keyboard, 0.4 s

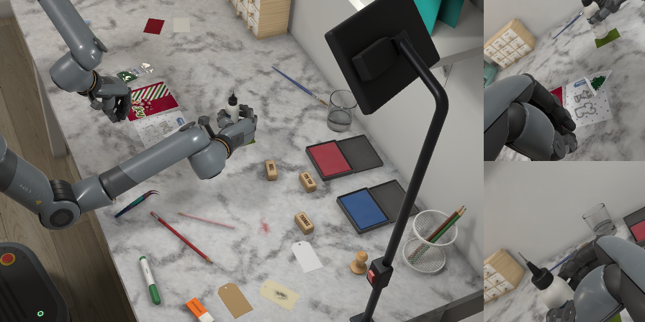R 47 1299 1330, -20 29 94, 98 -1 21, 31, tips 17 21 123, 25 68 124, 6 69 125, -14 66 121. L -243 1286 1290, 0 100 1, -71 1 -71, 3, tips 17 -36 123, 24 -57 125, 6 -53 126, -13 -49 121. Camera 2213, 4 74 67, 100 -5 0

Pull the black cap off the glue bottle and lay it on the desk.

R> d23 f20 w9 e3 x15 L> a23 f69 w1 x3 middle 0 -1 0
